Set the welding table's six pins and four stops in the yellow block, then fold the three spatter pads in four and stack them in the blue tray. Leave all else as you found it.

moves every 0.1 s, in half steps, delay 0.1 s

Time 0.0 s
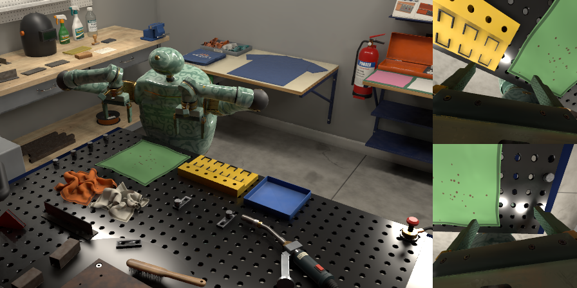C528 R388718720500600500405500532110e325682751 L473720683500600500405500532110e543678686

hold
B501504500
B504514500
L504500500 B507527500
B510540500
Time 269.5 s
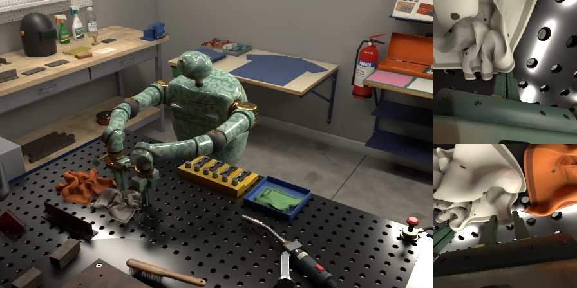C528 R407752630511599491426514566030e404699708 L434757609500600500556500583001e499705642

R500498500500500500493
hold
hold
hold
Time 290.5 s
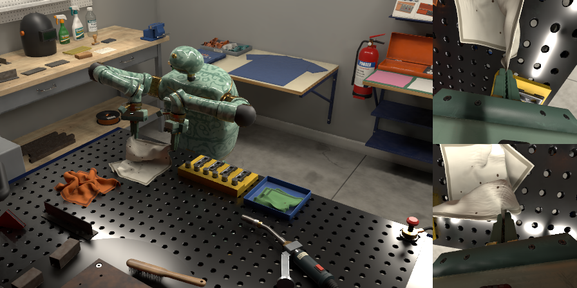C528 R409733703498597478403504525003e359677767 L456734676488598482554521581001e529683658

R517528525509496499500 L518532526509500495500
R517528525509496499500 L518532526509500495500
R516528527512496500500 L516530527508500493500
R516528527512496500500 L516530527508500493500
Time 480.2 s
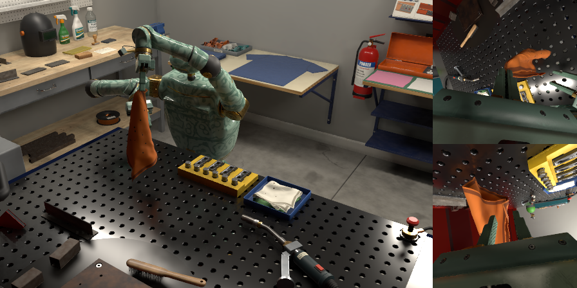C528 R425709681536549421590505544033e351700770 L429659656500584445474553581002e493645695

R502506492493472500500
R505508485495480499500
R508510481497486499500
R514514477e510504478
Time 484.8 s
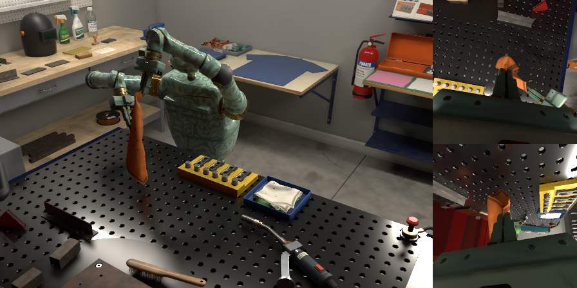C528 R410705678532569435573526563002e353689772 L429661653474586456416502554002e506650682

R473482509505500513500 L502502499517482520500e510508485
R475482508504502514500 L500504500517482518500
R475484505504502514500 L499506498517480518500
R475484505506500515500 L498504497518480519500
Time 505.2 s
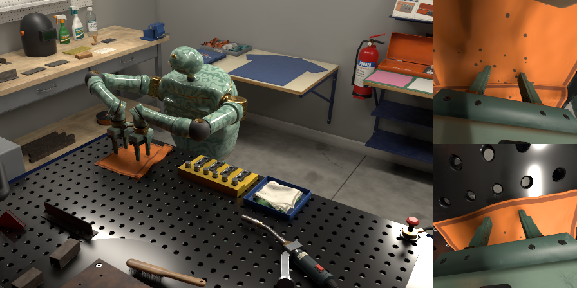C528 R390755713500600500556500583054e351690774 L418756696500600500556500583054e483704665

hold
R503502501 L501502502
hold
L504500500
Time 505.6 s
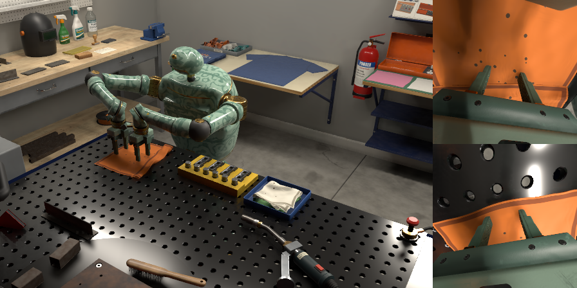C528 R390756713500600500556500583054e351690774 L418756696500600500556500583054e483704665

R501500502 L509500495
R500502500 L515500491
L520502490
R501502502 L523502488
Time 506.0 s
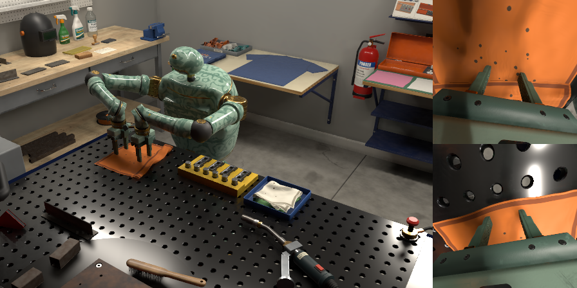C528 R390756713500600500556500583054e351690774 L420756695500600500556500583054e485704664

L524502486
R501504502 L526500482
L527500484
L527500484
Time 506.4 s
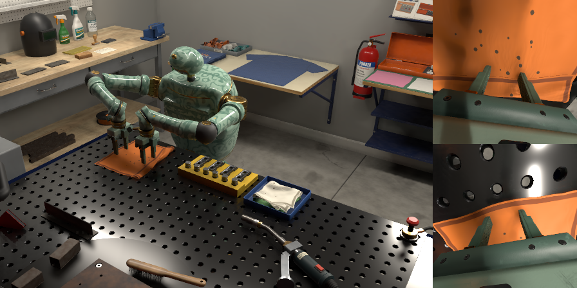C528 R390756713500600500556500583054e351690774 L426757691500600500556500583054e490704661

R500502500 L527502484
L528502481
L528502481
R501504502 L529502483
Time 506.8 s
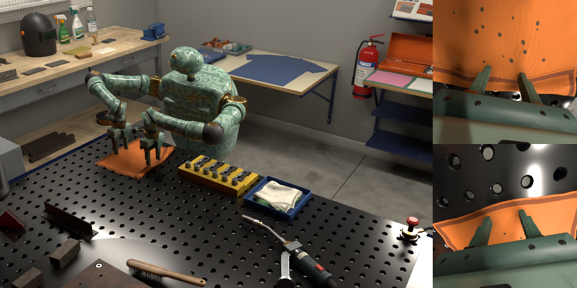C528 R390756713500600500556500583054e351690774 L431757688500600500556500583054e497705659

L529502483
L529502483
L528500481
L525500483
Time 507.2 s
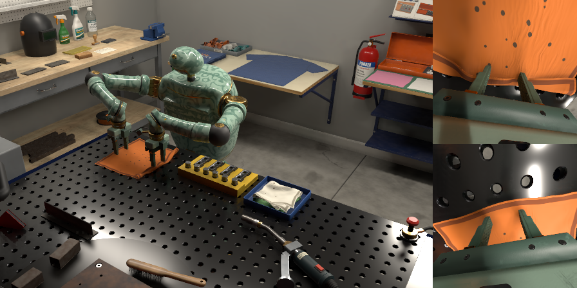C528 R390756713500600500556500583054e351690774 L437757684500600500556500583054e503705657

L524500486
R498502501 L519500489
L515500491
L509500495
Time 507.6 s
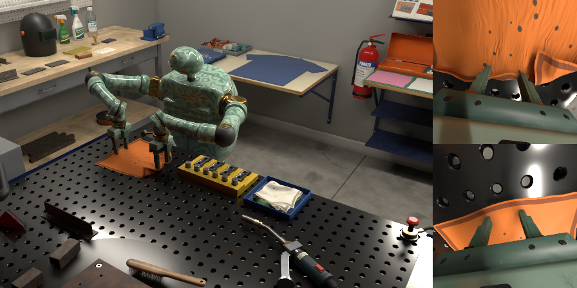C528 R390756713500600500556500583054e351690774 L442757681500600500556500583054e509705655

R500504500
hold
hold
hold
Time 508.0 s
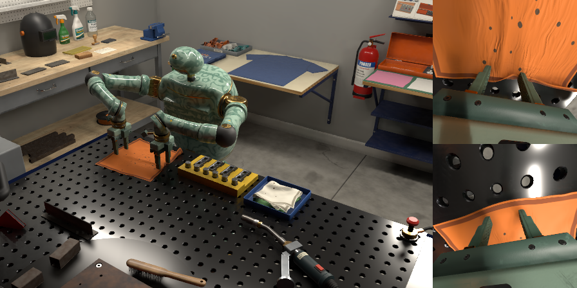C528 R390756713500600500556500583054e351690774 L443757681500600500556500583054e510705655

hold
hold
hold
hold
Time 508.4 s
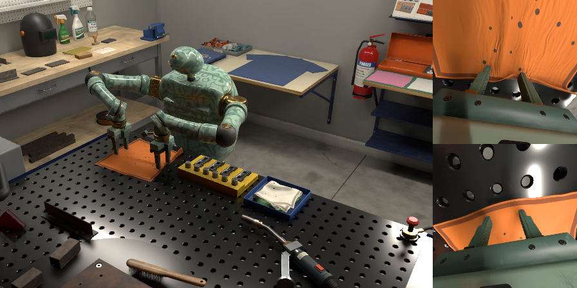C528 R390756713500600500556500583054e351690774 L443757681500600500556500583054e510705655

hold
hold
L500496504500492500500
L500492507498484501500
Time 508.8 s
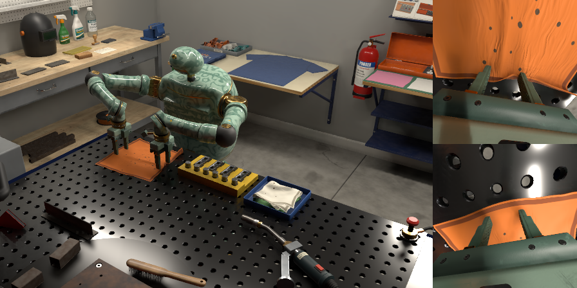C528 R390756713500600500556500583054e351690774 L443757681500600500556500583054e510705655

L499496510498484501500
L500502512500486500500
L500502507
L499500503500496500500
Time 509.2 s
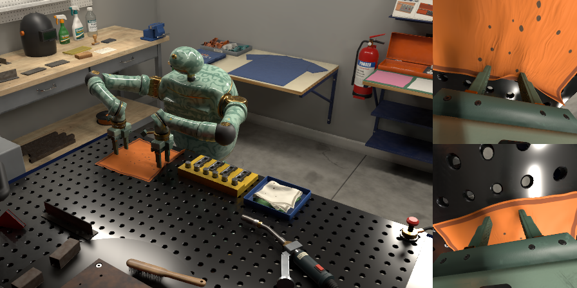C528 R390756713500600500556500583054e351690774 L443756683500600500546500589054e509703655

hold
hold
hold
L500500500
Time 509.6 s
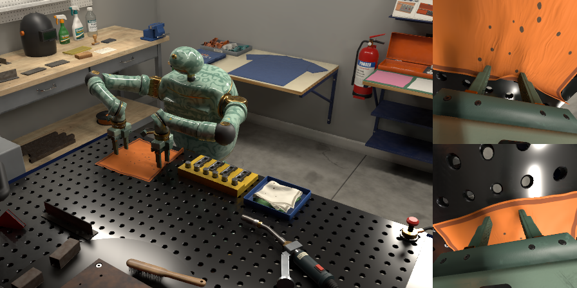C528 R390756713500600500556500583054e351690774 L442756683500600499545500589054e509703655

L500502500
L500506500
R499506503 L500508500
R499506503500500500490 L500508500500500500490
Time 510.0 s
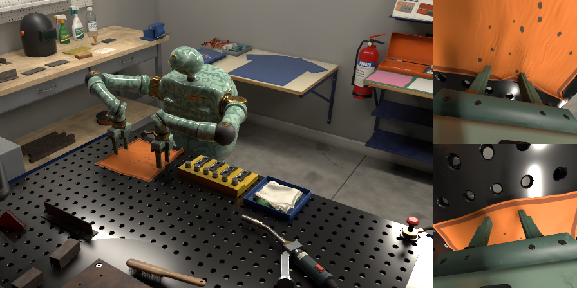C528 R390756713500600500556500583054e351690774 L442757683500600500545500589054e509703655

R500506500500500500490 L500508500500500500490
R500506500500500500494 L500508500500500500490
L500508500500500500494
hold
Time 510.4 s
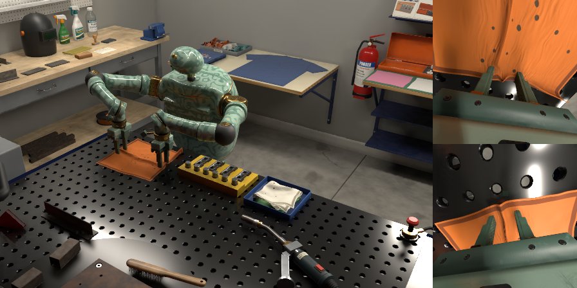C528 R390756713500600500556500583038e351690774 L442757683500600500545500589038e509703655

L499506498
R498506501500500500490 L499506498498500501490
R498506501500500500490 L499506498498500501490
R500506500500500500495 L502508499498500501494
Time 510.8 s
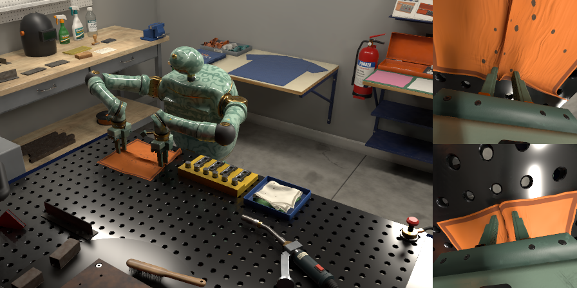C528 R390756713500600500556500583028e351690774 L442757683500600500545500589029e509703655

hold
hold
L499506498
R498506501500500500490 L499506498499500498490
